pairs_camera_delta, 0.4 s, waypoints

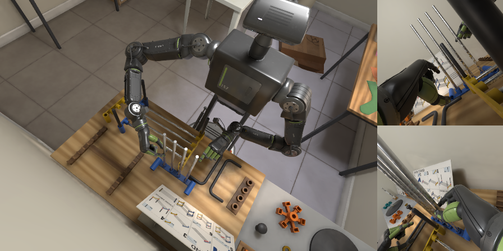R -110 116 852, 80 50 34, -32 83 -46, 0, tips 15 36 124, 16 58 125, 7 45 63, -10 43 56, -21 39 53. L 73 161 961, -59 76 26, 36 -5 93, 50, tips 15 -3 124, 15 -91 125, 7 -44 74, -10 -41 66, -21 -39 59. Base. Camera 1037, 11 -45 -89

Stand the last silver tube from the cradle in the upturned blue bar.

R: position x=+0 y=+0 z=+0 rotation rx=+0.1 ry=+0.5 rz=-0.2 grip=+5 thumb thumb_x=+0 thumb_y=-4 thumb_z=+0 index index_x=-1 index_y=+4 index_z=+0 middle middle_x=+0 middle_y=+0 middle_z=+1 ring ring_x=+0 ring_y=+0 ring_z=+0 little little_x=+0 little_y=+0 little_z=+1 | L: position x=+0 y=+0 z=+0 rotation rx=-0.3 ry=+0.1 rz=+0.1 grip=+1 thumb thumb_x=+1 thumb_y=+0 thumb_z=+0 index index_x=+1 index_y=+0 index_z=+0 middle middle_x=+0 middle_y=+0 middle_z=+0 ring ring_x=+0 ring_y=+0 ring_z=+0 little little_x=+1 little_y=-1 little_z=+0 | base forward=+0 left=+0 turn_left=+0.0
